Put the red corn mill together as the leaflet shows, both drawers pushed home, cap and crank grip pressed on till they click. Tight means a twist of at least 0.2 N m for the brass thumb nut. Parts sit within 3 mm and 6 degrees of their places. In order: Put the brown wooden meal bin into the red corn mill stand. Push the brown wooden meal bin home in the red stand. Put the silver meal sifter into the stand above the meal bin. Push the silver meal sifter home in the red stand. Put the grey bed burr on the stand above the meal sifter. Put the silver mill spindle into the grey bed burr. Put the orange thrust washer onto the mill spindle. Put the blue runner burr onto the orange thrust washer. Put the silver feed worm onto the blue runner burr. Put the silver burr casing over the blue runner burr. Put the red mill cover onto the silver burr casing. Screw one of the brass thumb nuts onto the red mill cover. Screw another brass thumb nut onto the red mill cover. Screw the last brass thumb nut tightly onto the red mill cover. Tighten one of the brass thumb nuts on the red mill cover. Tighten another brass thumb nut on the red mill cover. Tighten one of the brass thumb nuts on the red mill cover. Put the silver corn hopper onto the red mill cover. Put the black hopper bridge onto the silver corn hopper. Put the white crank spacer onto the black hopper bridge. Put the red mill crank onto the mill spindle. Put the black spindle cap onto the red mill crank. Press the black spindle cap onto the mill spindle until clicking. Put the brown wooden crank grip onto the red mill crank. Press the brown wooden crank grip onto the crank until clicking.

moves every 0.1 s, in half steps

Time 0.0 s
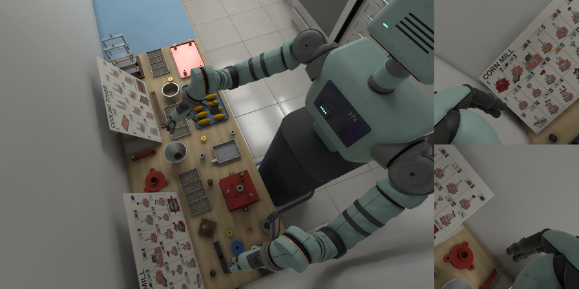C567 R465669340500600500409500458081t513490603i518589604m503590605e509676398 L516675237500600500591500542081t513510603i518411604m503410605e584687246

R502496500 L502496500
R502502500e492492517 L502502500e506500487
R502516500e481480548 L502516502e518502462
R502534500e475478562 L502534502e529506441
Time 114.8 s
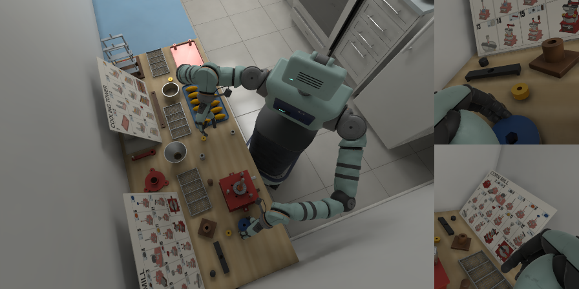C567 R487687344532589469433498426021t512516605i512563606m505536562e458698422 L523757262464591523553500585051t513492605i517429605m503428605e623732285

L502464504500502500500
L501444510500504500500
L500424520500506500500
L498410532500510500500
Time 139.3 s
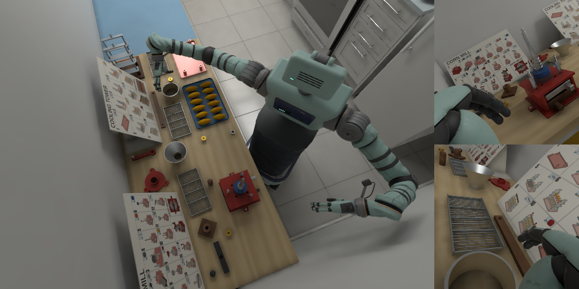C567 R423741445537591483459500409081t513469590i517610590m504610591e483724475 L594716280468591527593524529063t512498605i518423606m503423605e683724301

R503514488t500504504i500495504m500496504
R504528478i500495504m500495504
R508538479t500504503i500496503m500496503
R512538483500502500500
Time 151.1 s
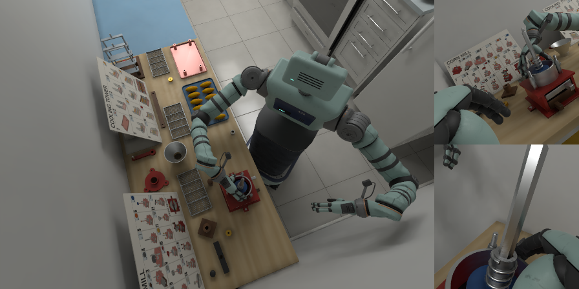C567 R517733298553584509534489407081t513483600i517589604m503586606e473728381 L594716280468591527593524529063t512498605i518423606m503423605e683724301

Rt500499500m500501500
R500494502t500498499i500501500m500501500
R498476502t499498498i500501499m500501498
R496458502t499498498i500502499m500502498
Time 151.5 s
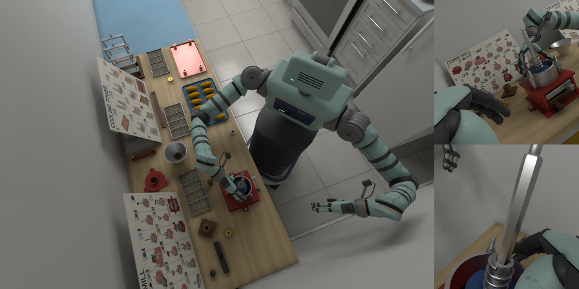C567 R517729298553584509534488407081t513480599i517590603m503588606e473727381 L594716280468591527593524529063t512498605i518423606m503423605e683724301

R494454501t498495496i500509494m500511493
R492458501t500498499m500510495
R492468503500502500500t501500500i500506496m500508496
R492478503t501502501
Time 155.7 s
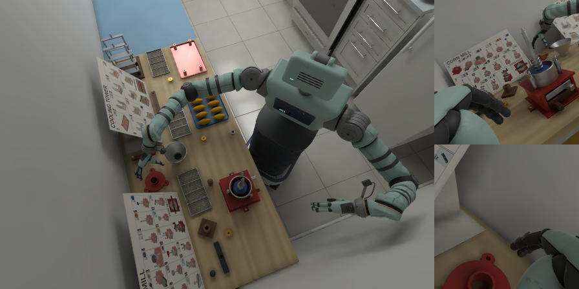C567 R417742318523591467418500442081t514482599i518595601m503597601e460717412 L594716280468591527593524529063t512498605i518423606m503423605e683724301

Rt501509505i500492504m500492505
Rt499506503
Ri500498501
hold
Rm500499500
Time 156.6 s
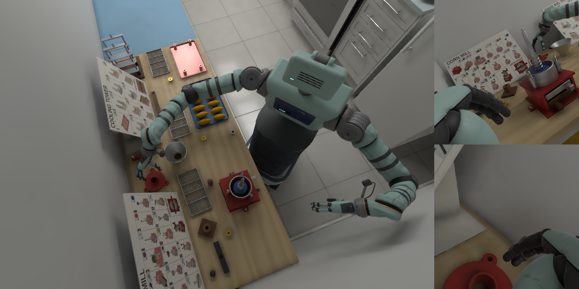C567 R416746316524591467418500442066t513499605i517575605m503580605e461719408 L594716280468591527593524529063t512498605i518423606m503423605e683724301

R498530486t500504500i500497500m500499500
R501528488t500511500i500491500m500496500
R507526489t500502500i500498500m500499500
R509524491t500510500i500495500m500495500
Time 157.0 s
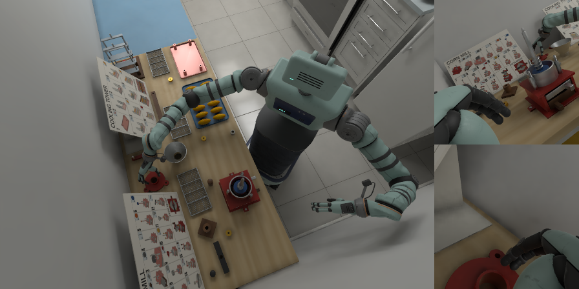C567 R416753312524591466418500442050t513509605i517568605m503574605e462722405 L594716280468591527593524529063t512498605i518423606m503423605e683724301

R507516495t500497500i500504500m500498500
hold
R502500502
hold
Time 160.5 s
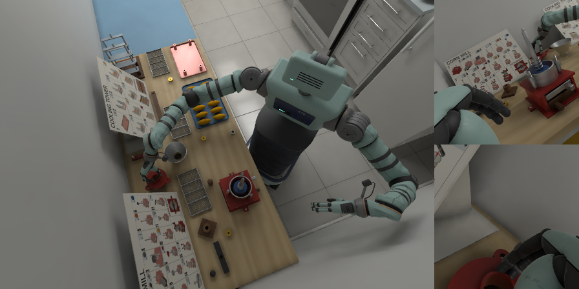C567 R420748312525591468422500438032t513510605i518554605m503555605e461720405 L594716280468591527593524529063t512498605i518423606m503423605e683724301

R553434512500474500500t503529493i499484494m500490496
R563424513500468498500
R569418516498466498500m501490496
R571416516498466500500
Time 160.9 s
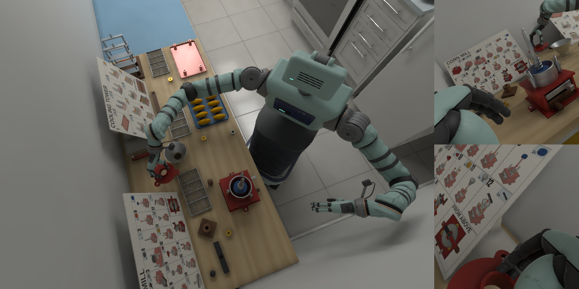C567 R434732315532591474438499421031t514511605i517554605m503555605e460715411 L594716280468591527593524529063t512498605i518423606m503423605e683724301

R571416514500464500500
R571414514500464498500
R571414514500464498500t501528493
R573416514500464498500
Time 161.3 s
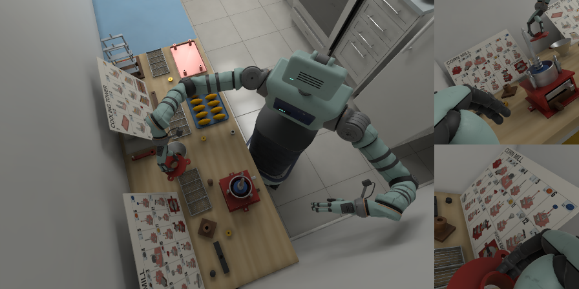C567 R449714318538591484461500408031t514511605i517554605m503555605e458708411 L594716280468591527593524529063t512498605i518423606m503423605e683724301

R573416514500466498500
R573414514500466498500
R573414514500464500500
R573416514500464500500
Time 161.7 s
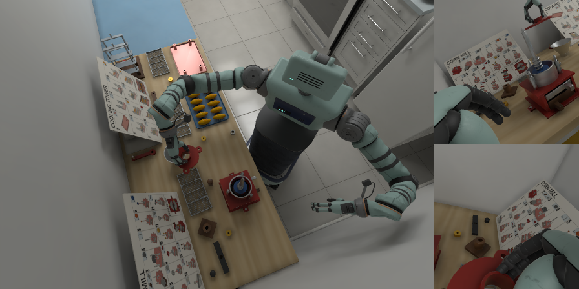C567 R465697321540591494487500401031t513511605i517554605m503555605e459699408 L594716280468591527593524529063t512498605i518423606m503423605e683724301

R576424508500464498500
R581434499498462498500
R584448485500462498500
R585466473500464498500
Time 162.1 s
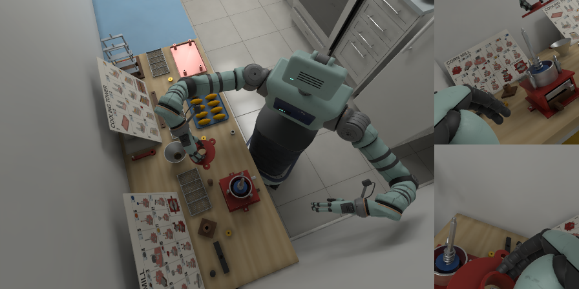C567 R483684320541591506515500401031t513511605i517554605m503555605e461692399 L594716280468591527593524529063t512498605i518423606m503423605e683724301

R589484462500464500500
R590498454498464500500t500528493
R590506448498466498500e540514412
R591512446500468498500e546510413
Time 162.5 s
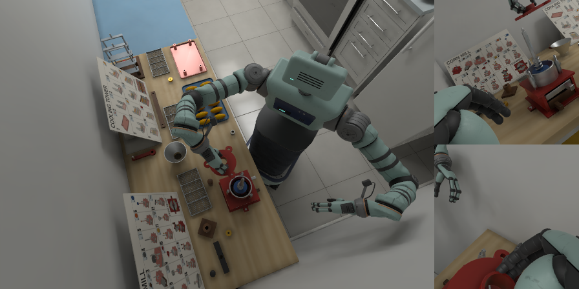C567 R503685309538591517541500409031t512511604i517554605m503556605e468691382 L594716280468591527593524529063t512498605i518423606m503423605e683723301

R582512449500470500500e549504423
R569510459498474500500
R551506471498480500500
R530504483498488500500
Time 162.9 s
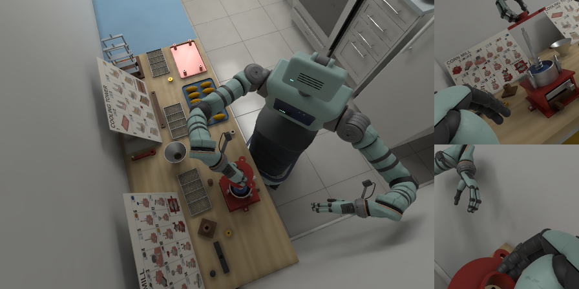C567 R517688300534591523557500418031t512511604i517554605m503556605e477691368 L594716280468591527593524529063t512498605i518423606m503423605e683724301

R515504494498494500500
R506506499
R504518500500500500500
R502532502
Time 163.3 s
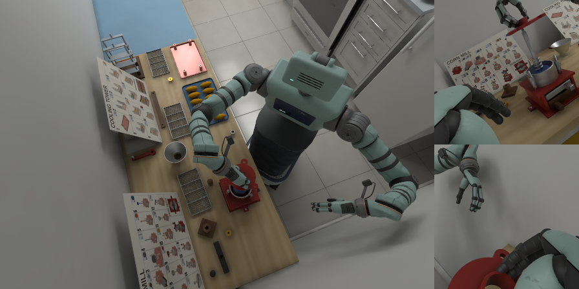C567 R518692299534591524558500419031t512511604i517554605m503556605e479693366 L594716280468591527593524529063t512498605i518423606m503423605e683724301

R500552504
R498574504
R498580504
R500572504
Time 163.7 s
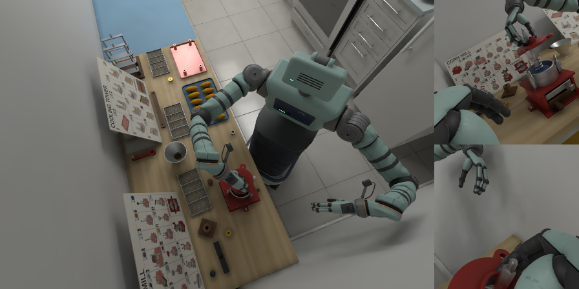C567 R518709299534591524558500419031t512511604i517554605m503556605e476705368 L594716280468591527593524529063t512498605i518423606m503423605e683724301

R502552504
R500530504
R500512502
hold
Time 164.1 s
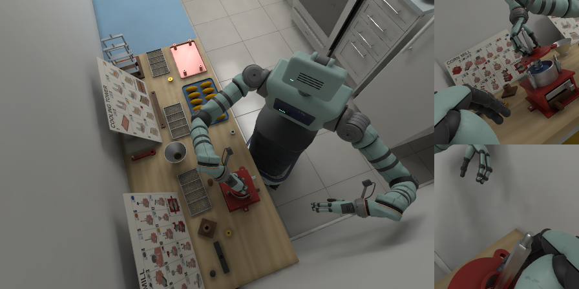C567 R518715299534591524558500419031t512511604i517554605m503556605e476711370 L594716280468591527593524529063t512498605i518423606m503423605e683724301

R500496504t503528494i500483494
hold
hold
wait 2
R498496504
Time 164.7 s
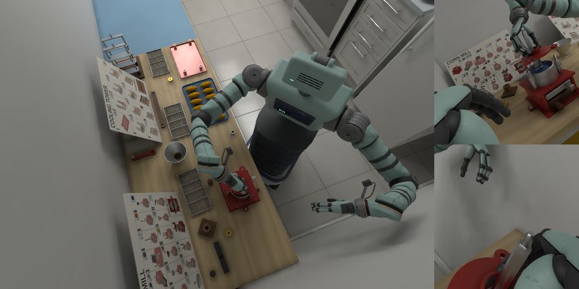C567 R518715299534591524558500419031t512511605i517554605m503556605e476711370 L594716280468591527593524529063t512498605i518423606m503423605e683724301

hold
hold
R500496504
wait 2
R502496502498498500500
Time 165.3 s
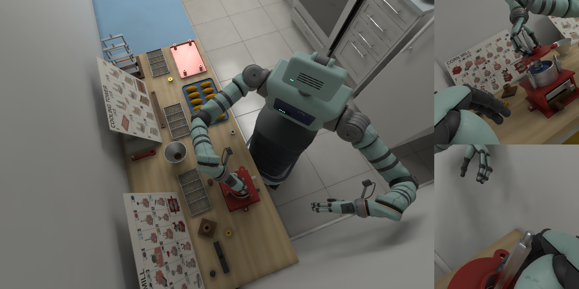C567 R518715299534591524558500419031t512511605i517554605m503556605e476711370 L594716280468591527593524529063t512498605i518423606m503423605e683724301

R504496498498496502500
R504498496
R506498497498498502500
R504498500496498502500
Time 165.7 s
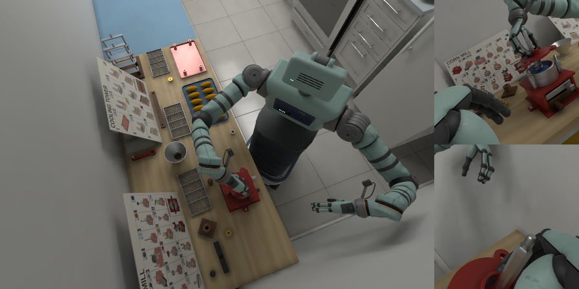C567 R519715298532592523560499420031t512511605i517554605m503556605e477711369 L594716280468591527593524529063t512498605i518423606m503423605e683724301

R502498502
R500502502
R500504502
R500506504
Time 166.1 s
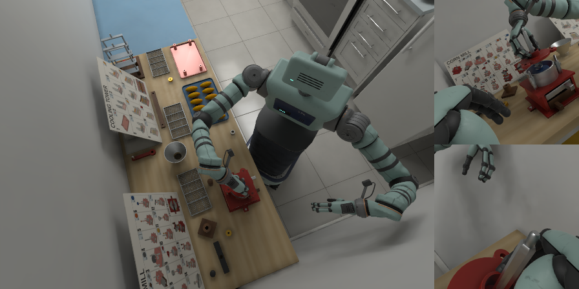C567 R519717298532592522560499420031t512511605i517554605m503556605e477712369 L594716280468591527593524529063t512498605i518423606m503423605e683724301

R500506504
hold
hold
hold
R500500502
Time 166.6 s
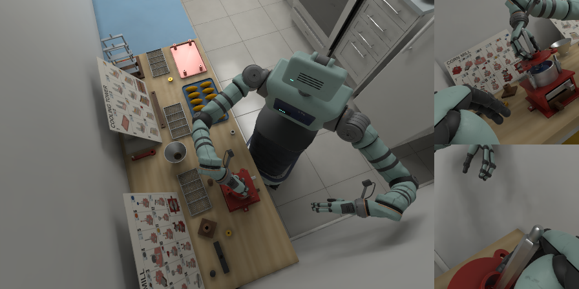C567 R519718298532592522560499420031t512511605i517554605m503556605e477713369 L594716280468591527593524529063t512498605i518423606m503423605e683724301

R500506502
R500506504
R500506504
R500506504
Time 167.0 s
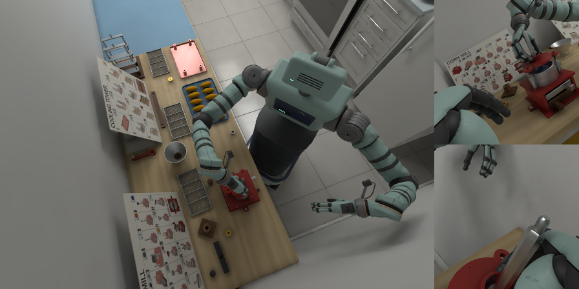C567 R519720298532592522560499420031t512511605i517554605m503556605e477714369 L594716280468591527593524529063t512498605i518423606m503423605e683724301

R500504504e508512497
hold
hold
R500498504
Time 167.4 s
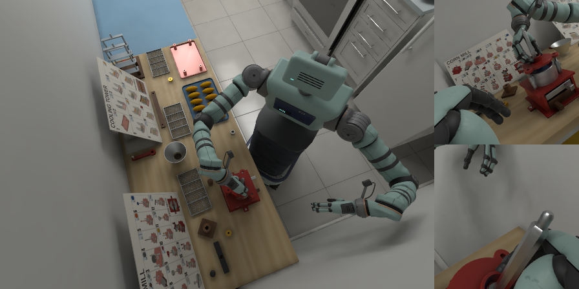C567 R519721298532592522560499420031t512511605i517554605m503555605e478716369 L594716280468591527593524529063t512498605i518423606m503423605e683724301

hold
R500498502
R500504502
R500510504
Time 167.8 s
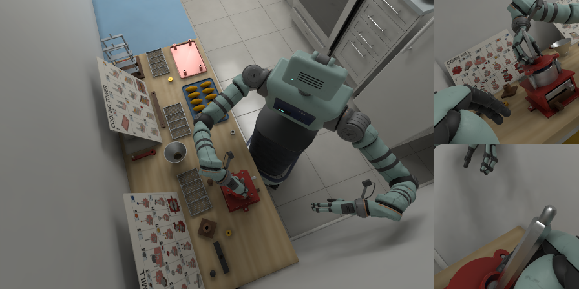C567 R519723298532592522560499420031t512511605i517554605m503556605e478716369 L594716280468591527593524529063t512498605i518423606m503423605e683724301

R500512504
R500512504
hold
hold
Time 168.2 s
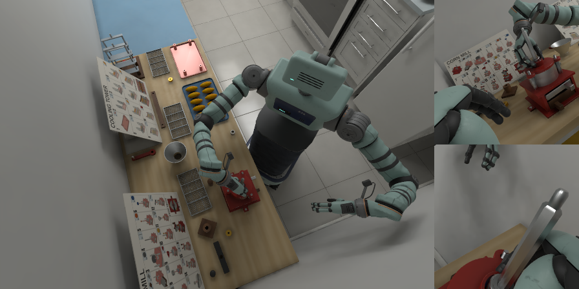C567 R519725298532592522560499420031t512511605i517554605m503555605e478718370 L594716280468591527593524529063t512498605i518423606m503423605e683724301

hold
R500498502t502522496i500487495m500493497 L482502498498500498500t500498500i500502500m500503500
Rt501507499i500496499m500497499 L460510494496500496500t500492500i500507500m500508500
Rt500499500i500501500m500501500 L441514489495498493500t500492500m500508500
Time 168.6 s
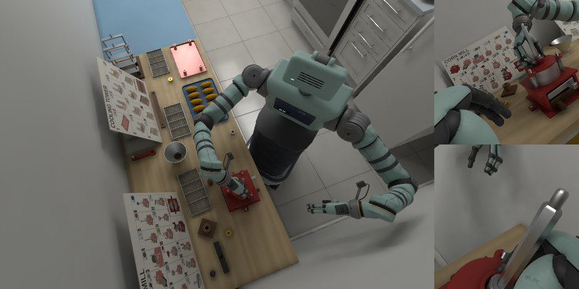C567 R519725298532592522560499420033t513510604i517555605m503556605e478718370 L588718278470592526593522528055t513494605i518427606m503427605e680723299

R500494504t500499500i500501500m500501500 L427520486493498491500i500503500m500502500
R496480502t500499500i500502500m500502500 L417522483491496491500t500500499i500501500m500502500e427504454
R492466497t500499500i500502500m500503500 L412524480491496491500t500496500i500504500m500505500
R488464497t500496500i500507500m500507500 L408524480491496491500m500505500
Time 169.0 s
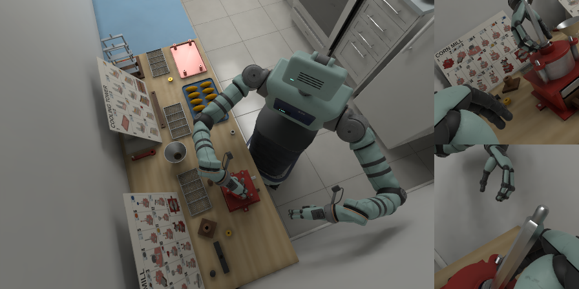C567 R518721297532592522560499420037t513508605i517557605m503559606e478716369 L570724273477595521594516529046t513490604i518431606m503432605e666722289

R484470498i500512500m500511500 L407524482491496491500i500504500
R478476498498504500500t500499500 L407524482489496491500t500491499i500505499m500503499
R470480495496506500500t500503500 L407526482489496491500t500499500i500502500m500501500
R451476491496510500500t500504500 L407526482489496491500e397514487
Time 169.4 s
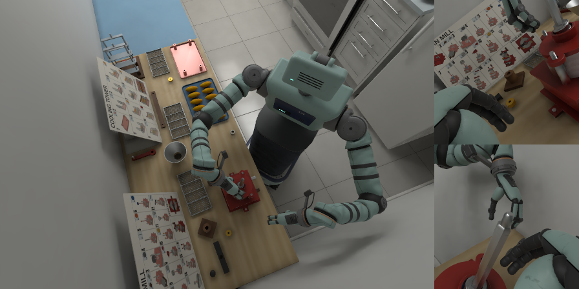C567 R512716295533592520557497418049t513507605i517568605m503569606e477712369 L550730268485598514595510531037t513485604i517435605m503435605e646722282

R434470493494514497500t500504500i501501500 L405526481489498491500i500499500
R428466518492518497500 L406526479491496491500
R430464547490520497500 L407524482489496491500
R445466574490520499500 L409524484489496491500
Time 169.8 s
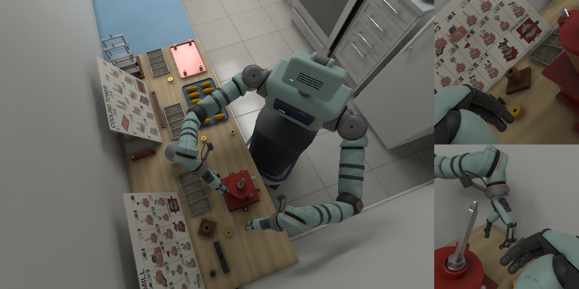C567 R497709300537592509545491411047t513510605i518569605m503569606e471709376 L530737263493599507595505532040t513487605i517435605m503435605e624723282

R464470593492520499500 L411524482489496491500
R471474599492518497500 L419522483491498493500
R473474602492516497500e467512599 L433520487493498493500
R475474602494518497500e475508600 L451514489492498495500
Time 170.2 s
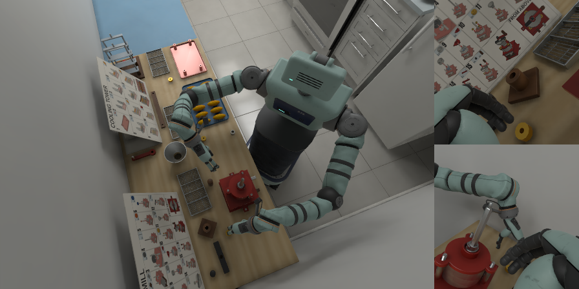C567 R490704322538592497532484406047t513510605i518569605m503569606e461712399 L513742259499600502594500534040t513487605i517435605m503435605e605719285

R475474600494518497500 L467508492494498497500
R475474600494516497500 L484502496
R475474600494516497500
R478476590494516499500e507498597
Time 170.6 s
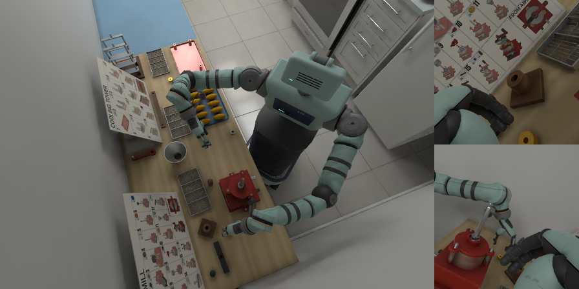C567 R483699343538591486518478404047t513510605i518569605m503569606e459711424 L510743258500600501594500534040t513487605i517435605m503435605e599718287

R481480578496514500500e512504576
R485484559498510498500e510506553
R490490539498506498500e507504531
R496494520 L502498500
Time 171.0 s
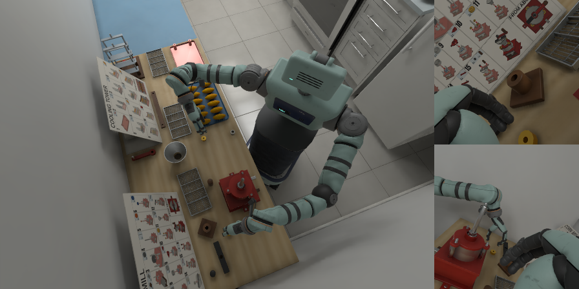C567 R480696354538591481511475404047t513510605i518569605m503569606e461712438 L510744258500600501594500534040t513487605i517435605m503435605e599718287

hold
R504496502
hold
hold
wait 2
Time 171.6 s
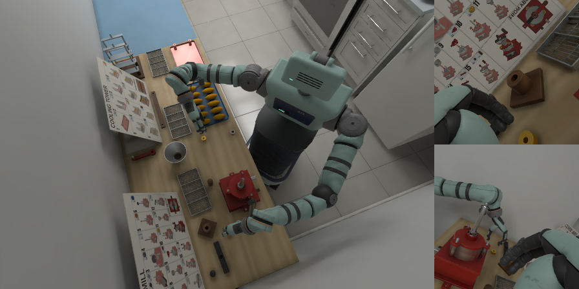C567 R480696355538591482511476404047t513510605i518569605m503569606e461712439 L510743258500600501594500534040t513487605i517435605m503435605e599718287

R504498498
hold
hold
hold
L493510493
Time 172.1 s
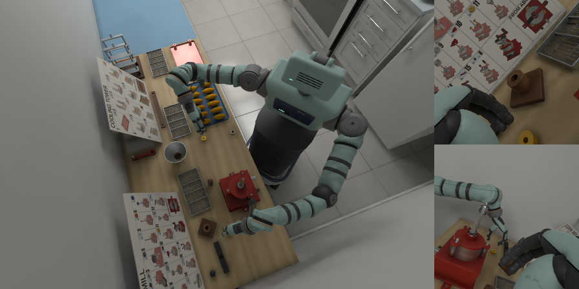C567 R480696354538591482511476404047t513510605i518569605m503569606e461712438 L510743258500600501594500534040t513487605i517435605m503435605e599718287

R504496500 L483524486498500500500
L483528486
L487528487
L493528491
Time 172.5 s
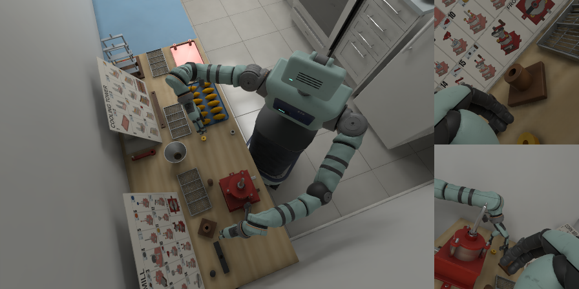C567 R480696354538591482511476404047t513510605i518569605m503569606e461712438 L506750254500600500594500534040t513487605i517435605m503435605e594718290

L498528498
L502528500
L504526500
L504516502
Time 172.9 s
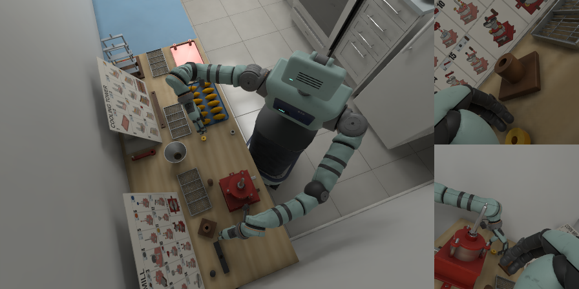C567 R480696354538591482511476404047t513510605i518569605m503569606e461712438 L505757253500600500594500534040t513487605i517435605m503435605e593721292

hold
hold
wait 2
Lt500497500i500503500m500503500
Lt500495500i500505500m500505500
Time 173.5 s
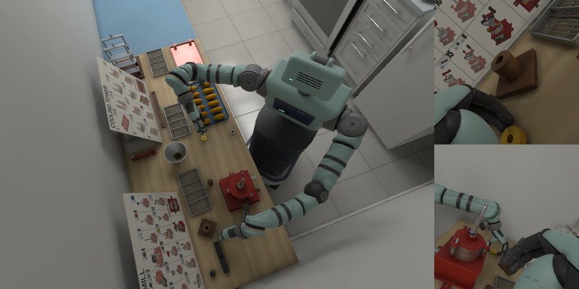C567 R480696354538591482511476404047t513510605i518569605m503569606e461712438 L505758254500600500594500534038t513486605i517436605m503436605e593722292

Lt500495500m500505500
Lt500495500i500504500m500505500
Lt500495500i500504500m500505500
Lt500495500i500504500m500505500
